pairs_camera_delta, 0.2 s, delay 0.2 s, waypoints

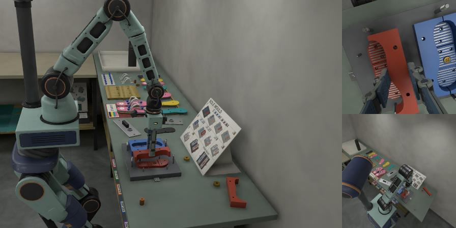R -88 155 1434, -9 90 42, -26 -43 87, 34. Base. Camera 1559, 8 -91 -41

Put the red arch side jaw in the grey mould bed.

position x=+1 y=+0 z=+1 rotation rx=-0.5 ry=-1.4 rz=+1.7 grip=-11 | base forward=+0 left=-1 turn_left=+0.0
